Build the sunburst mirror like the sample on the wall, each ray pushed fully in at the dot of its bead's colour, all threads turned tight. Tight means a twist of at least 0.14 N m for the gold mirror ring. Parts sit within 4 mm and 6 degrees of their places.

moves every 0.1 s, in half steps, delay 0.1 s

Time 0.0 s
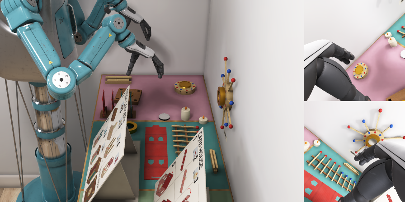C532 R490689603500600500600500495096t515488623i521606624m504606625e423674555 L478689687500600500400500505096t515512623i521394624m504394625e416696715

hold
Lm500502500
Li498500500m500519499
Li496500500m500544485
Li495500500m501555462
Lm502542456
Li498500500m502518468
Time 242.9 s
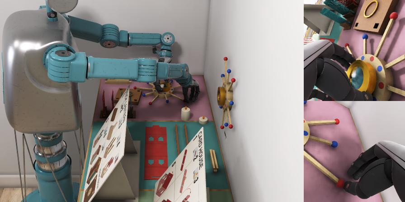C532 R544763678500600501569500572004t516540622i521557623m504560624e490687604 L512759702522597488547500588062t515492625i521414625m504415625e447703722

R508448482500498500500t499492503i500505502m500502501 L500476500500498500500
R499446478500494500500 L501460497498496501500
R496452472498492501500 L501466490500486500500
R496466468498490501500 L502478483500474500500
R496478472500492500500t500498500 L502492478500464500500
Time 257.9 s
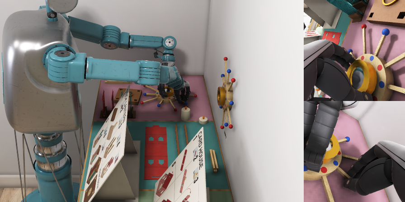C532 R532763678504600507560492579005t516537624i520557625m502557625e493685595 L516759691523597489541500591062t515492625i521414625m503416625e449703717

R489502513t499495500i501504500m501504500
R495502507t499497500
hold
Rm501501500
hold
Rt500503500i500497500m500497500
Rt500505500i500495500m500495500
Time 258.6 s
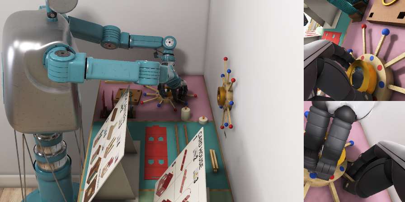C532 R530763680504600507560492579013t515533624i521561625m504561625e493685596 L516759691523597489541501591062t515492625i521414625m503416625e449703717

Ri500495500
Rt500504500i500495500m500495500
Rt500504500i500495500m500495500
Rt500499500i500497500m500495500
R502502499t500506498i500496498m500499499
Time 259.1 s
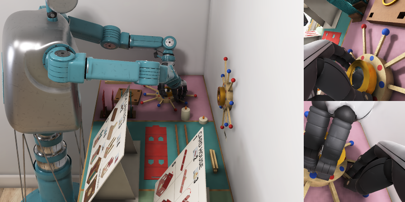C532 R530763680504600507560492579003t516537625i521555626m504554626e493685596 L516759691523597489541500591062t515492625i521414625m503416625e449703717

R505502497t501517493i499489495m501496497
R510502492t503527488i499483492m501493495
R515502490t503528487i498482491m501492495
R518500488m500491496e502492499
R518500488t500526488m500492496e502490499
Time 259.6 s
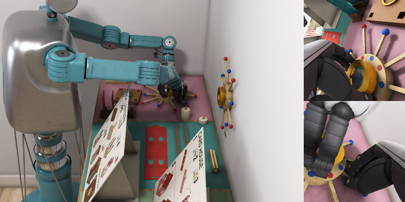C532 R531763679504600507560492579000t519539624i528553625m505554624e493684595 L516759691524597489541501591062t515492625i521414625m503416625e449702717

R517500486i490482492
R517502486
R519502485
hold
R504502498500500500500 L498518501
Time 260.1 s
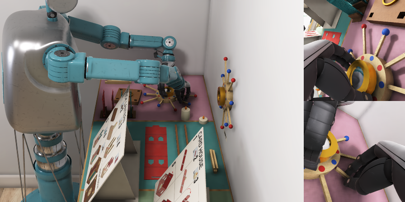C532 R535763676504600507561492579000t517539624i524553626m504554625e493684594 L516759691523597489541500591062t515492624i521414625m503416625e449702717

hold
hold
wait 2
R501502502
Rt503526488i496482491m501490495
hold
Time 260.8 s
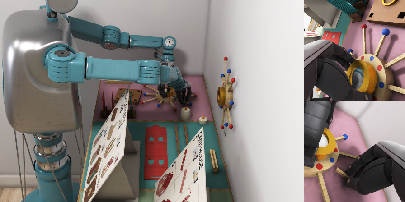C532 R534763676504600507561492579000t516539624i524553626m504554625e493684594 L516759691524597489541500591062t515492624i521415625m503416625e449703717

hold
R505486497
R509466491i503483492m500494497
R509446475498496501500
R507438458496490500500
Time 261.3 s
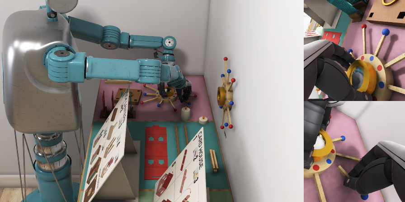C532 R535759675504600507560492579000t518539624i516554625m505552624e494679591 L516759691524597489541500591062t515492624i521415625m503416625e449703717

R500438434494482501500t500526488i503482492e506444431
R491446416494474501500e501446418
R487458405492470502500e494468405
R486470398490470503500t500526488i496482491m500491495e487490402
R486486396489468506500e482504409
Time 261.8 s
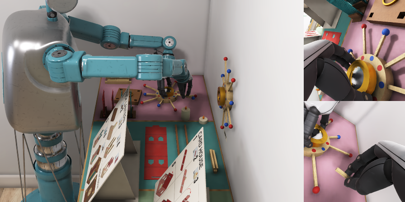C532 R533744654503600502543497590000t515540624i525553625m505556626e493669568 L516759691524597489541500591062t515492624i521415625m503416625e449703717

R486500396489466506500t504525489m500487494e478512418
R488516395489466506500
R492526397489470504500
R494532405489472504500
R494534414489474504500t505526488
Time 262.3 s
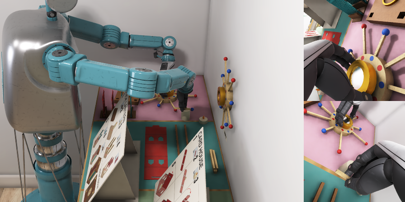C532 R530746626501600493516507599000t514539624i524552625m506556626e487674550 L516759691524597489541500591062t515492624i521415625m503416625e449702717

R497536424490478503500
R498538437492484502500
R500540459494488501500e496510493
R501540477
R502532492498498501500t506527488m499488493
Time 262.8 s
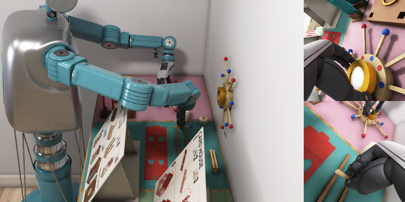C532 R528756609501599487499513599000t515539624i524552625m506555626e485678546 L516759691524597489541500591062t515492624i521415625m503416625e449703717

R501524497
R501514502
R503506501
hold
hold
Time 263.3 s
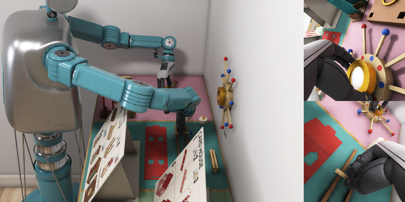C532 R528760609500599486499514599000t516538624i524552625m505554625e485680547 L516759691524597489541500591062t515492624i521415625m503416625e449703717

R502512499500504500500 Lt503478498
R504520498503508501500
R504522500503508501500
R503518501
R501514502
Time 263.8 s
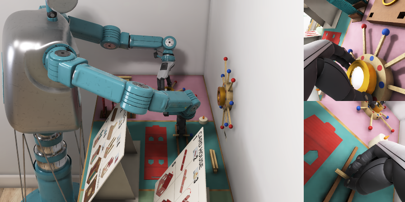C532 R529763609500599488504512599000t516538624i524552625m505554625e485682547 L516759691524597489541500591062t515492624i521415625m503416625e449703717

Rt506527487
hold
hold
Rt503514495i497491496m500495497
Rt499500500i500499500m500500501
